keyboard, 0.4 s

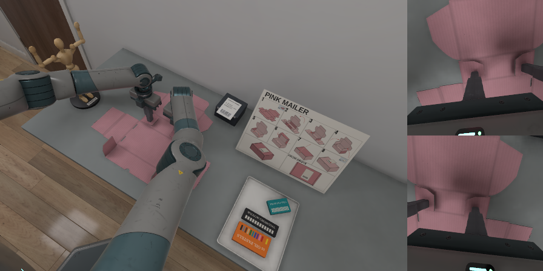R -30 892 576, -5 100 2, 86 5 -51, 0. L -163 892 653, 4 100 -3, 86 -5 -50, 0. Base. Camera 918, 8 84 54, 100 -10 0

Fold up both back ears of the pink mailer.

R> d1 r4 s1 L> a1 r4
